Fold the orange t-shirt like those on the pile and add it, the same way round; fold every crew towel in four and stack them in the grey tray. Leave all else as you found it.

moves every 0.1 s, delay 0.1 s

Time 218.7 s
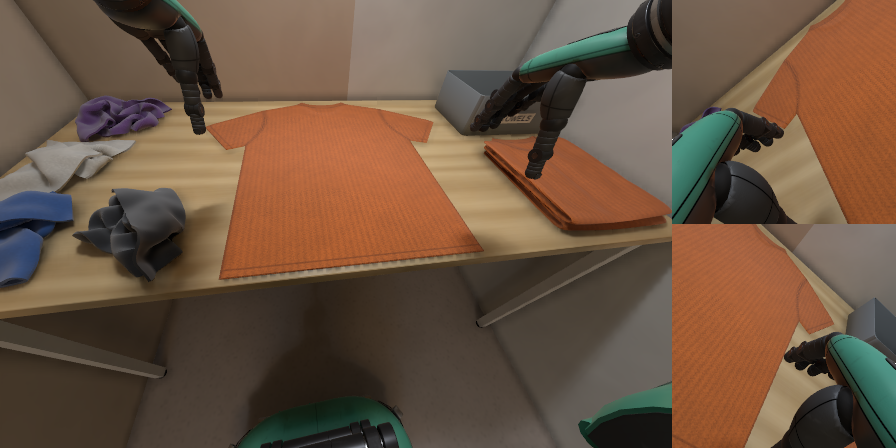C550 R561539321500600499483501598096t515488623i521606624m504606625r487607622l472604602e626509239 L455538335500600499518499402096t515512623i521394624m504394625r488393622l472396602e398524263 E490534

hold
E509498
E533491
E567482
E601473
E627467
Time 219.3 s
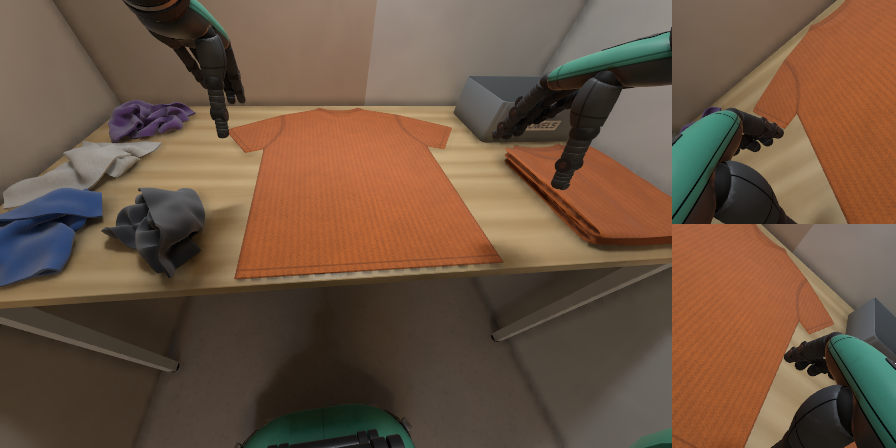C549 R570540315500600499492501600096t515488623i521606624m504606625r487607622l472604602e627509227 L466539338500600499508499400096t515512623i521394624m504394625r488393622l472396602e402525272 E496533

E639464
E635465
E616469
E583478
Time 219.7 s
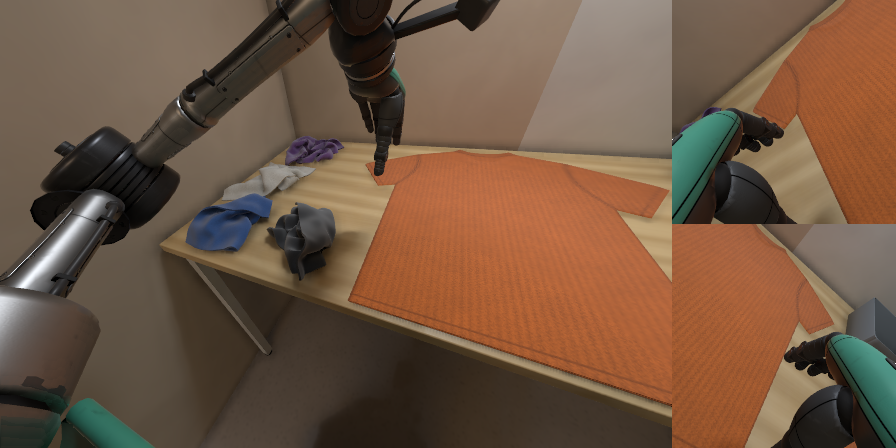C540 R602543274500600499536501593096t515488623i521606624m504606625r487607622l472604602e614512171 L518542341500600499464499407096t515512623i521394624m504394625r488393622l472396602e431528310 E522526

hold
hold
hold
hold
